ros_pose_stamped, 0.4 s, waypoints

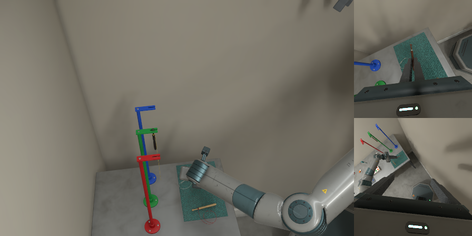R 384 31 677, 31 27 -91, 6 -96 -26, 128. L 621 476 71, 34 -41 -84, -86 -50 -10, 8. Camera 166 1106 1137, 47 -55 -69, -78 -62 -4
right_pose: {position: {x: 0.3842, y: 0.0310, z: 0.6773}, orientation: {x: -0.977, y: -0.009, z: -0.162, w: 0.136}}
right_gripper: {position: 0.1280}
left_pose: {position: {x: 0.6211, y: 0.4762, z: 0.0709}, orientation: {x: 0.824, y: -0.493, z: 0.263, w: 0.094}}
left_gripper: {position: 0.0078}

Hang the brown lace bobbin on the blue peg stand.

right_pose: {position: {x: 0.3842, y: 0.0308, z: 0.6773}, orientation: {x: -0.977, y: -0.009, z: -0.162, w: 0.137}}
left_pose: {position: {x: 0.6915, y: 0.4580, z: 0.1248}, orientation: {x: 0.799, y: -0.407, z: 0.440, w: -0.040}}
left_gripper: {position: 0.0000}
